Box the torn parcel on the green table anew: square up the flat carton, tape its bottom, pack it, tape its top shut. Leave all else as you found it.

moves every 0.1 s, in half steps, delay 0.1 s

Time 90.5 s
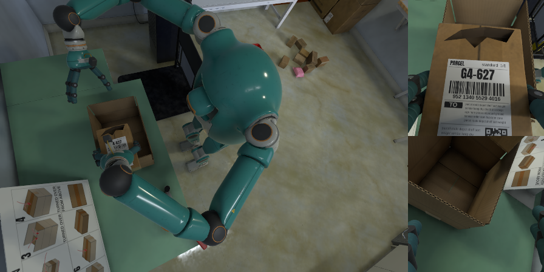C567 R425675345517577438442457431126t500425646i512574647m488574647e455639444 L456672298479582554593500536099t500559646i512444647m488443647e530651234

L477500601500502500500
L478498604
L478496598500502500500
L488498560
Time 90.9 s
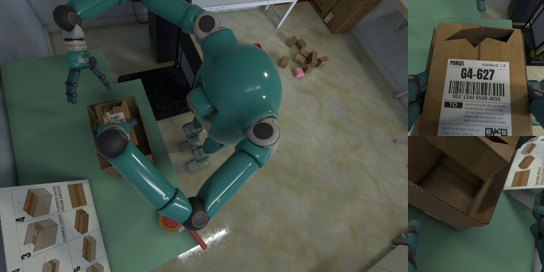C567 R425675346518577438442457431126t500425646i512574647m488574647e455639444 L451672320480582554594500535099t500559646i512444647m488443647e517650244

L496498518
hold
hold
L500498500
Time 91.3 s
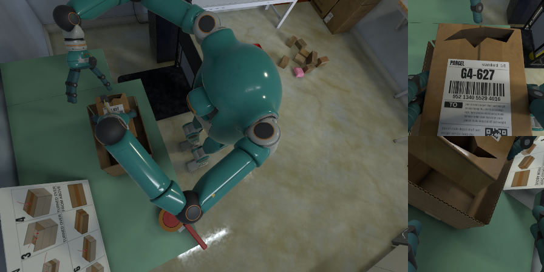C567 R425675345518577438442457431126t500425646i512574647m488574647e455639444 L451672322480582554594500535099t500559646i512444647m488443647e516650246

hold
hold
L500498500
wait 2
L494530495
